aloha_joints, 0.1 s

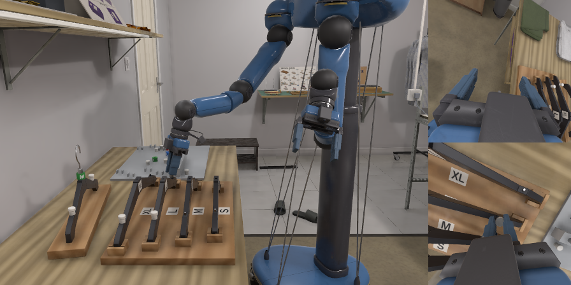R joints -32 47 44 -5 -75 18, 659 120 105, 28 7 -96, 25 -97 0, 19. L joints 52 0 140 0 -100 25, 335 539 258, 40 50 -77, 91 -31 27, 94. Torso joints 710. Base. Camera 835 1338 528, -26 -93 -25, -96 27 -2
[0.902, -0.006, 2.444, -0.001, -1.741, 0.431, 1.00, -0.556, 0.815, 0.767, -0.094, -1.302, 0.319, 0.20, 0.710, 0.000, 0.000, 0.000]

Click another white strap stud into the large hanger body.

[0.901, -0.005, 2.443, -0.002, -1.741, 0.431, 1.00, -0.557, 0.817, 0.744, -0.094, -1.281, 0.322, 0.00, 0.710, 0.000, 0.000, 0.000]
